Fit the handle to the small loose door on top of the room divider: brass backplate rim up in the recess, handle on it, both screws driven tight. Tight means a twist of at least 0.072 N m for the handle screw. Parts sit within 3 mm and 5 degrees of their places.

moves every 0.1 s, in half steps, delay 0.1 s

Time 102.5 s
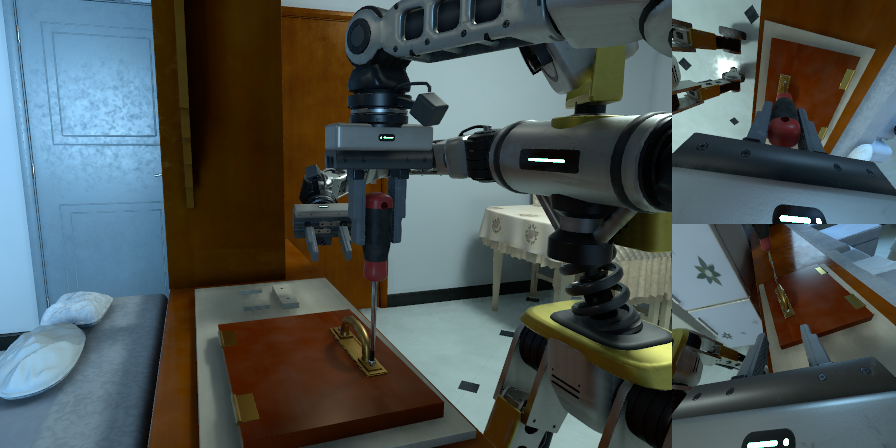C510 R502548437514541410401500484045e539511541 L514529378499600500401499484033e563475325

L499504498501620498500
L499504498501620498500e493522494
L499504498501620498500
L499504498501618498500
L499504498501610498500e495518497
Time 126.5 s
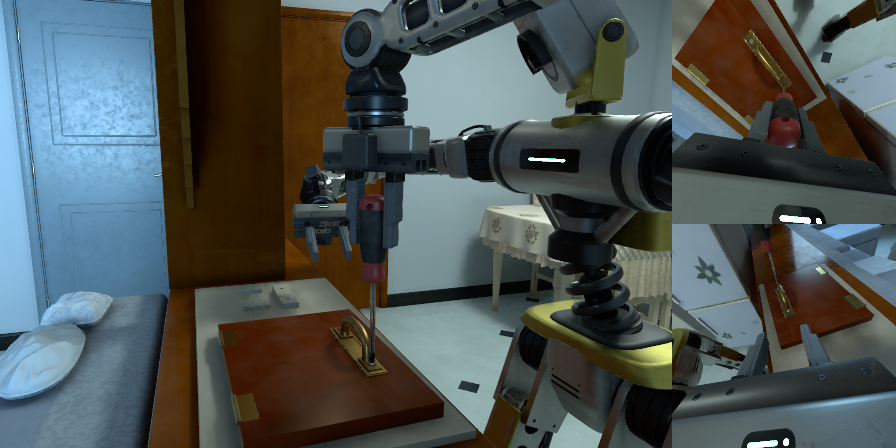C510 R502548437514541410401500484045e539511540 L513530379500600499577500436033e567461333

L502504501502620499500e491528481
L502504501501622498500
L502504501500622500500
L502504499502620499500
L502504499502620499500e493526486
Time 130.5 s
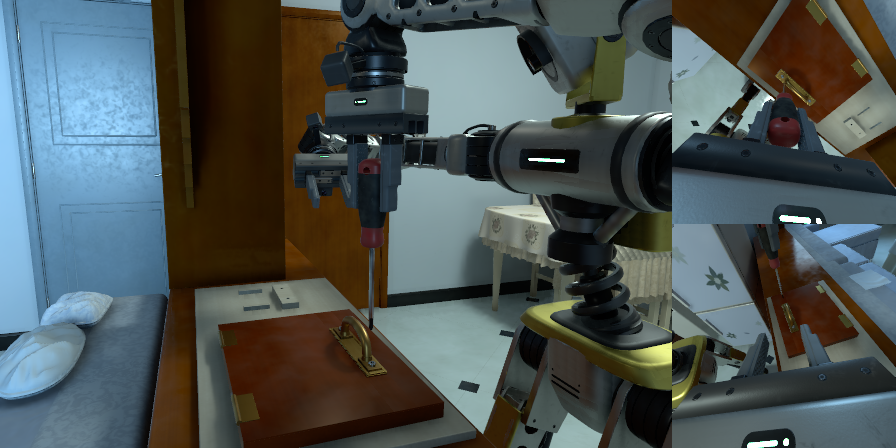C510 R502524439515546412402500482045e541506541 L513519380501600500425500566033e561475328

R494492482529488506500 L495510540520468487500
R494500482531488506500 L493510548524466488500
R494502482529490508500 L494510552526464488500
R496502484525490509500 L494510554526462488500
R498502491 L492510552527462491500
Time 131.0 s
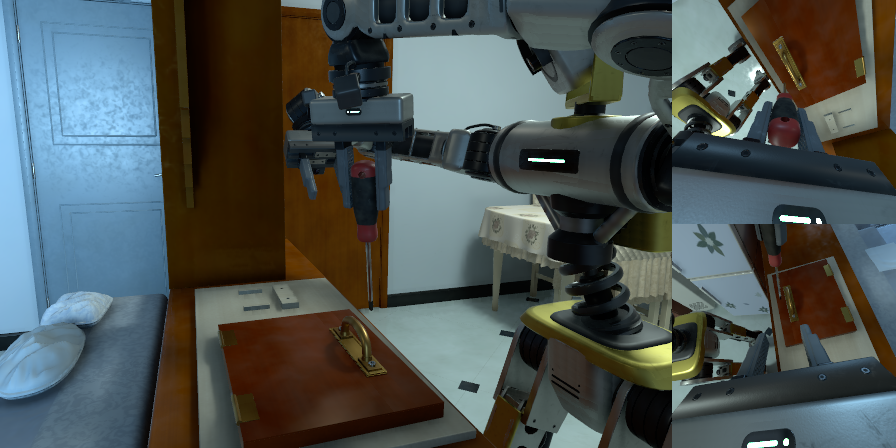C510 R501522434521568430404500472045e529499532 L512521391508598519408500539033e558478330

R499502496504498501500 L490508553529464493500e498514493
R500502500 L490508553528464495500
L490508551528462497500
L489508551529462499500
L487506550529464501500
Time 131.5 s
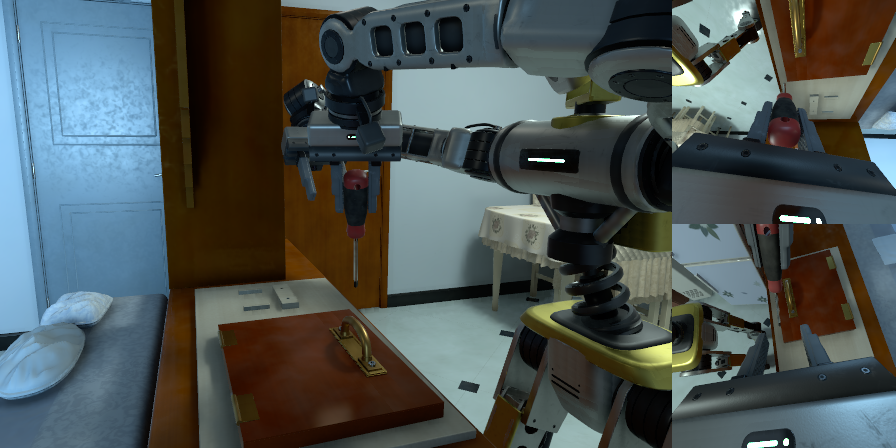C510 R501522433521573435405500469045e526497529 L509523406503589546400500505033e557482328

L487508548529464501500
L488508544526466503500
L489504534520474503500
L492502523514482504500
L497502512
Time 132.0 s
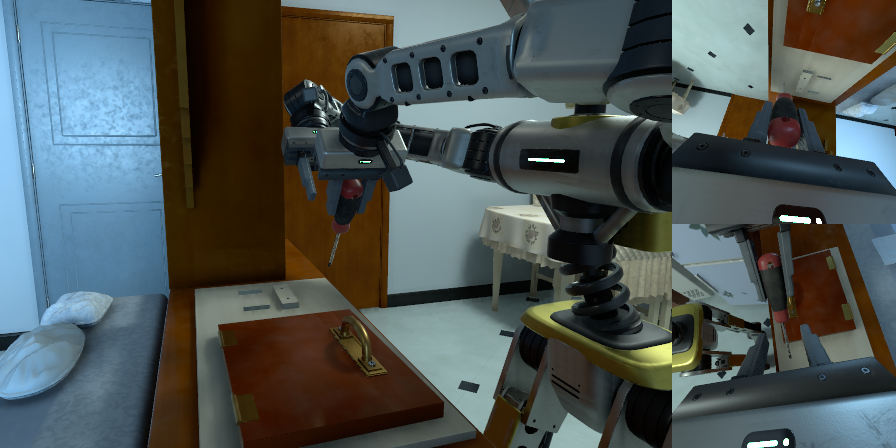C510 R501522433521573435405500469045e526497529 L506525418484575564403501474033e558485325

hold
L500498500500500500500
hold
hold
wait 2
R506514487
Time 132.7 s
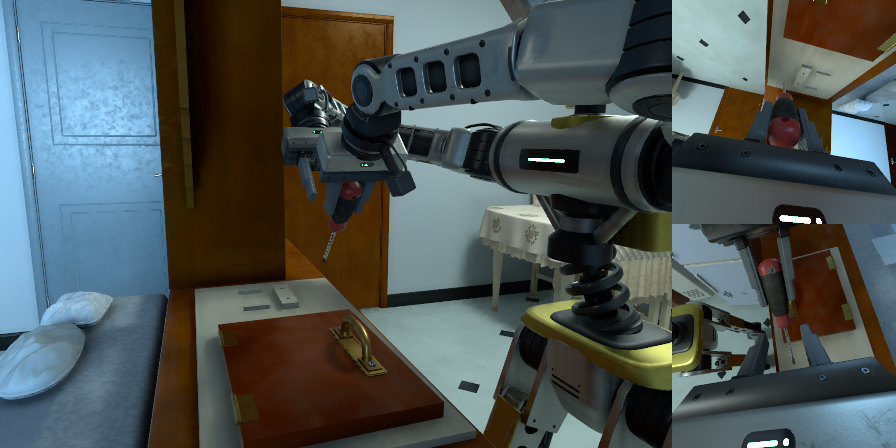C510 R501522433521573435405500469045e526497529 L505525419480573565405501470033e558485325

R509530473
R511538466
R511538466
R512534470
R509526475
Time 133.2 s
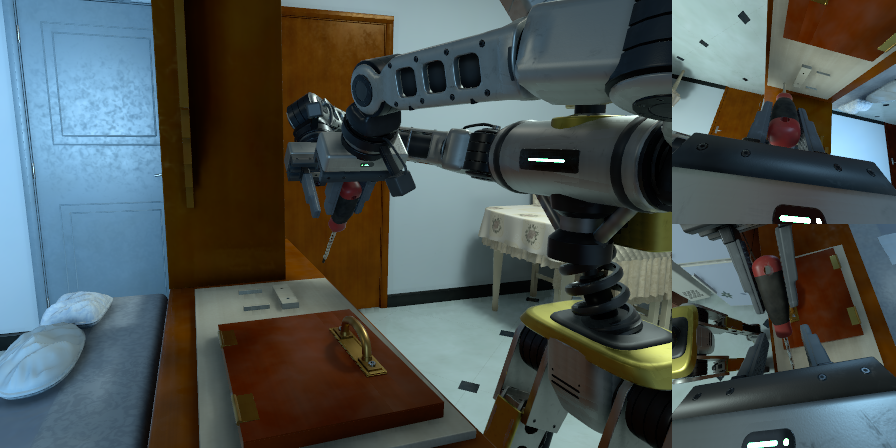C510 R503529427521573435405500469045e524499526 L505525419480573565405501470033e558485325

R504514486
hold
R502500501
R502500501500500500460
R500500500500500500460
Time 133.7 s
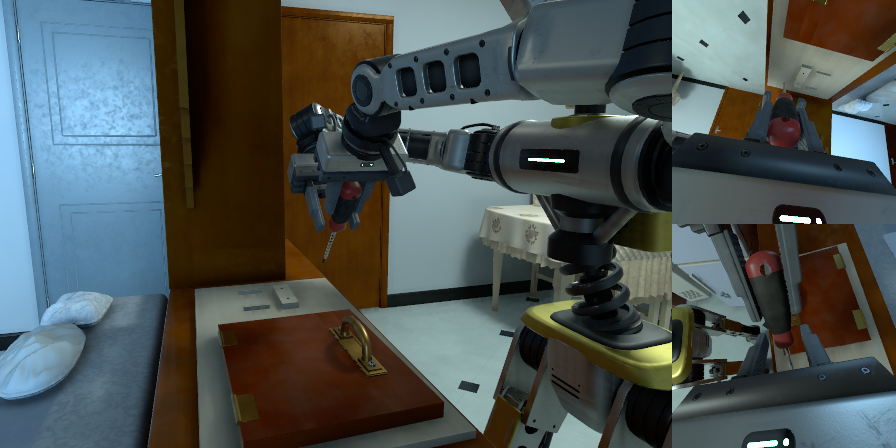C510 R504533423521573435405500469045e522500525 L505525419480573565405501470033e558485325

R500500500500500500460
R500500500
hold
hold
L500500500
hold
hold
L500500500500500500517
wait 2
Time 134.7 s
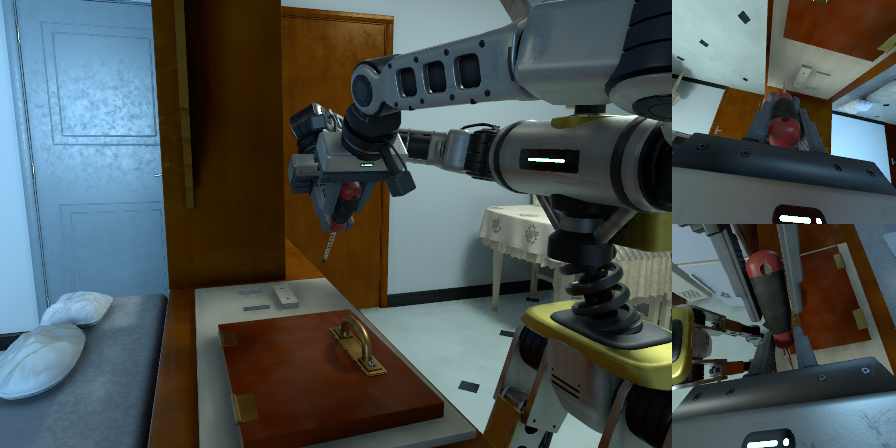C510 R504533423521573435405500469026e522500525 L505525419480573565405501470048e558485325

hold
L505492491
L509474475
L513454460
L513442450
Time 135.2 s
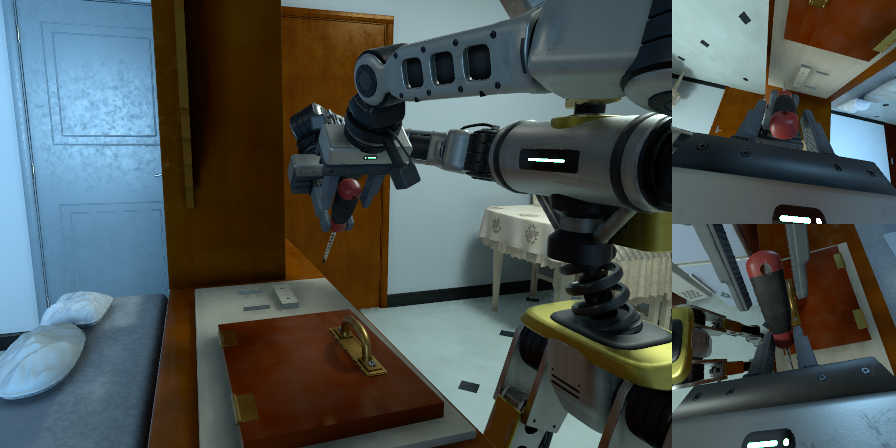C510 R504533423521573435405500469026e522500525 L507522416480573565405501470050e560485323

L519442445496500499500e540476473
L524448442492500498500
R498504501504492501500 L530462442485500496500
R493510504509478505500 L536474441477500492500
R488520507516464509500e472490459 L541482441472500490500
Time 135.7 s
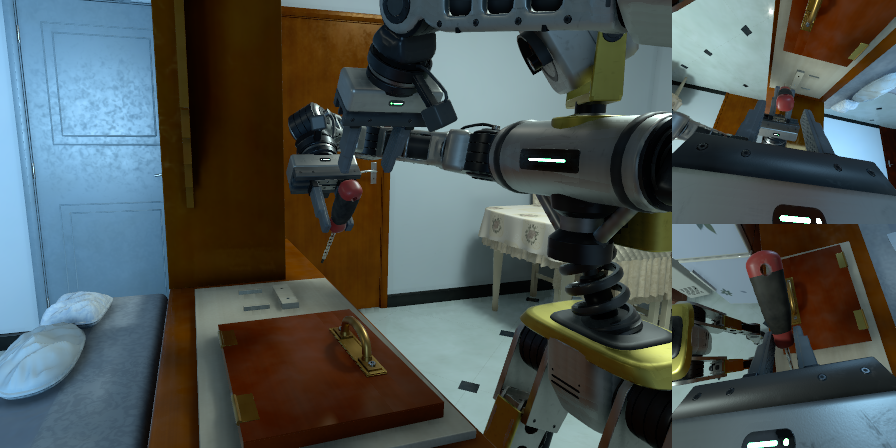C510 R504534424524574437406500465026e522500524 L513509401482579559405500470050e570480316

R482530512524450513500e464486443 L543486439468500489500
R478534513524440517500e462490434 L540488444470500490500
R474536514523436521500e465492431 L531490454475498491500
R472536513522436525500e471494436 L520494470483500495500
R471534515520436526500e478490442 L510498486
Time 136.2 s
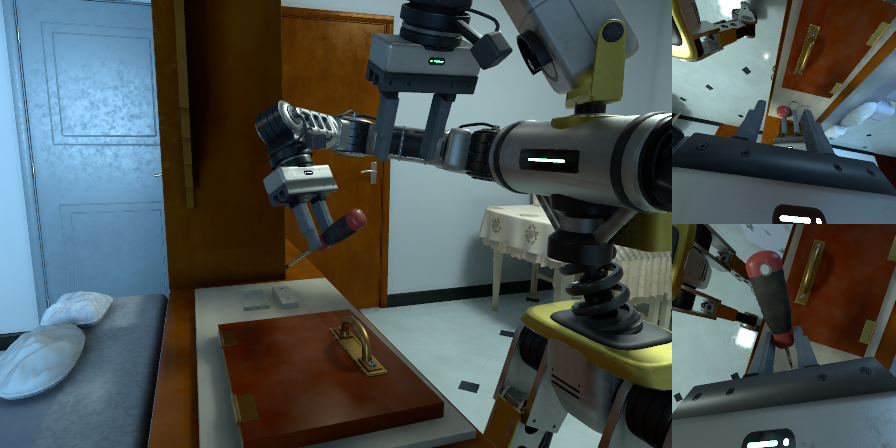C510 R498542427535589470436499423026e513498509 L523505386489592537405501469050e577473316

R470536513515434529500 L503500497498500499500
R466534510511434530500
R464536509506436531500
R464538509502436532500
R469538506499442529500
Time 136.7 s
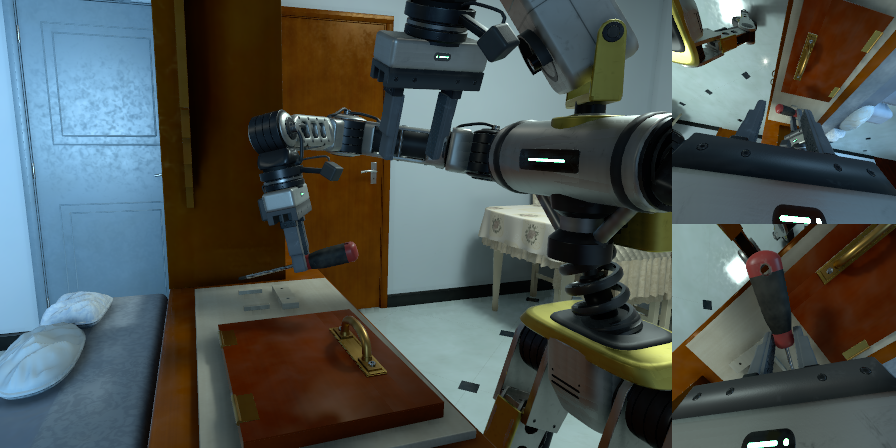C510 R489552430518598497491499400026e509497497 L524505385489593535405501469050e578472316

R474536503498454524500
R481540501499466518500
R487548501501476513500
R492552500500486506500
R496548499e499512498
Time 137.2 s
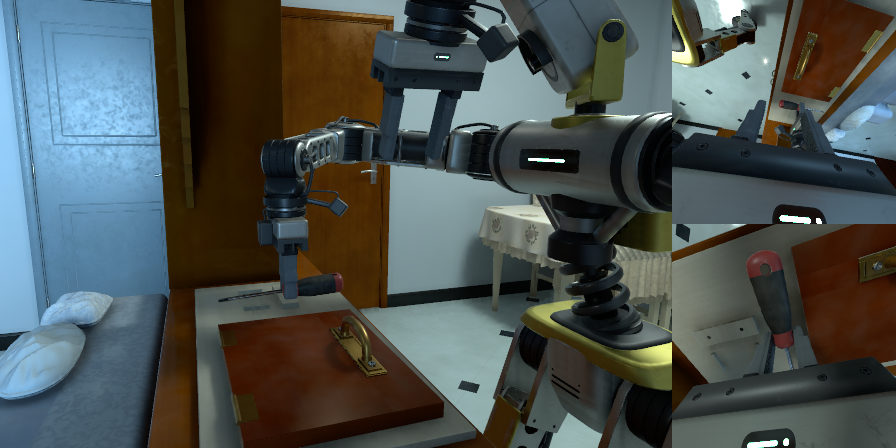C510 R484564430501600500527500404026e508501498 L524505386489593535405501469050e578472316

R500538500e499512498
R500526500e499510498
R500516500
R500508500
L500500500
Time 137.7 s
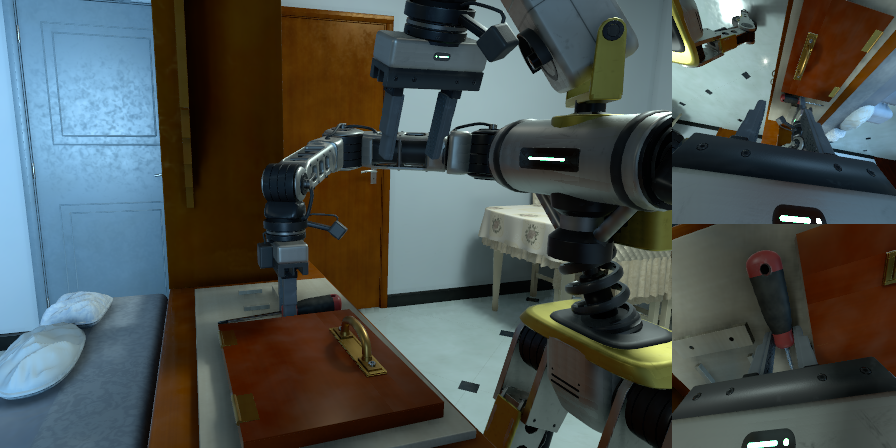C510 R484572430500600500527500404026e508504497 L524505386489593535405500469050e578471316

hold
hold
R500502500500500500510
hold
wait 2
R502486501
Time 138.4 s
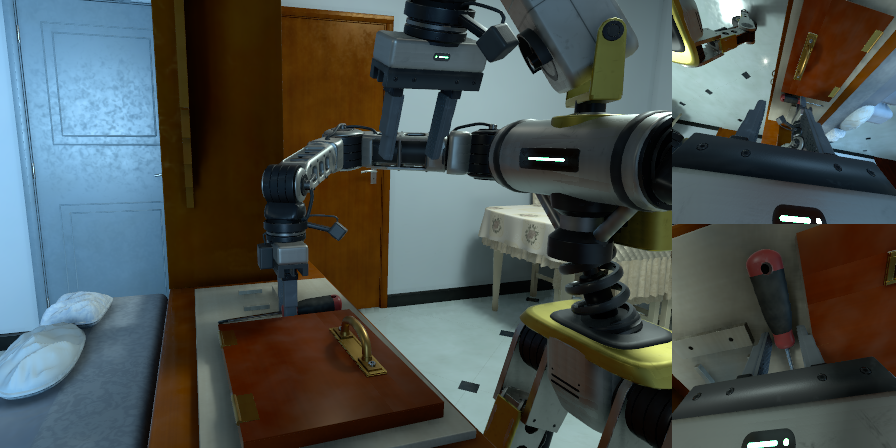C510 R483572430500600500527500404036e508504497 L524505386489593535405501469050e578471316

R502460499
R512440495
R528434487
R545438477
R558442470
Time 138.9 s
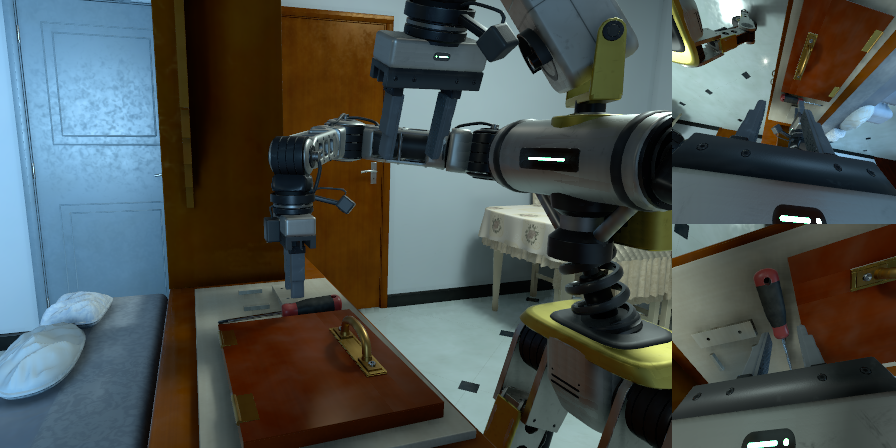C510 R488559428500600500527500404036e508499497 L524505386489593535405501469050e578471316

R556452469
R545464477
R529478485
hold
hold
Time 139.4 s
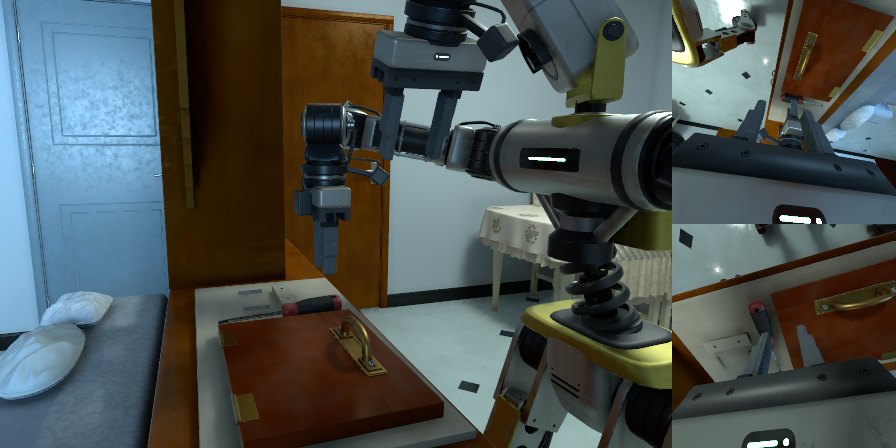C510 R499549422500600500527500404036e508494494 L524505386489593535405501469050e578471316

R500500500
hold
hold
hold
hold
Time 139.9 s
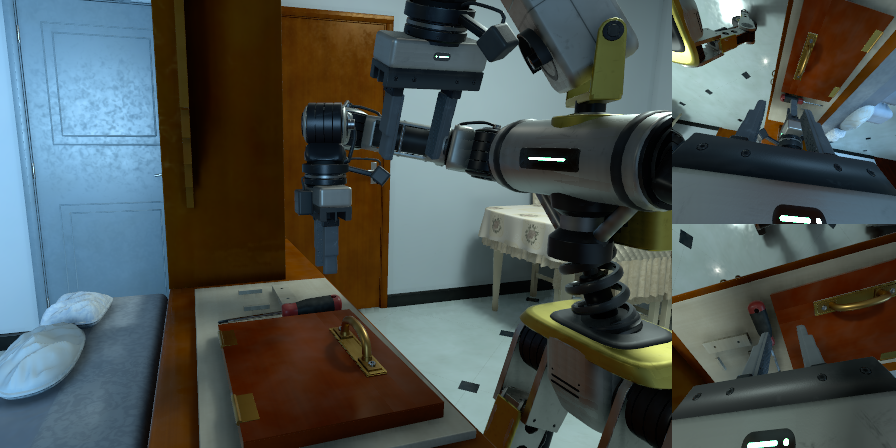C510 R499549422500600500527500404036e508493494 L524505386489593535405501469050e578471316

hold
hold
hold
hold
hold
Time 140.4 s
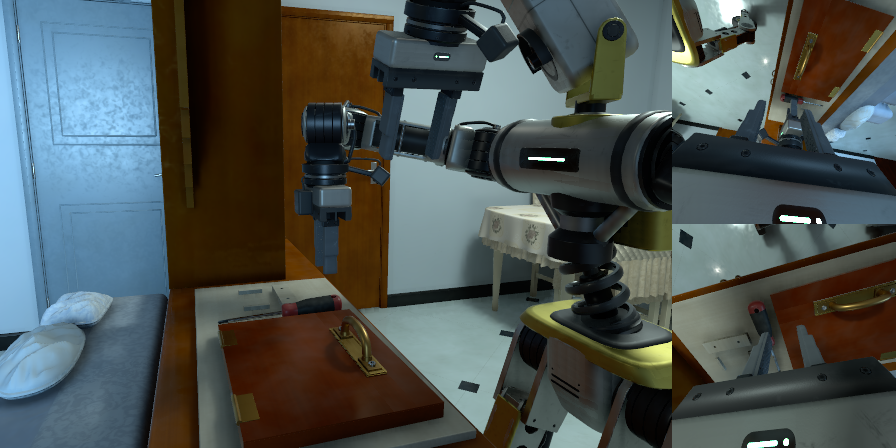C510 R499549422500600500527500404036e508493494 L524505386489593535405501469050e578471316

done
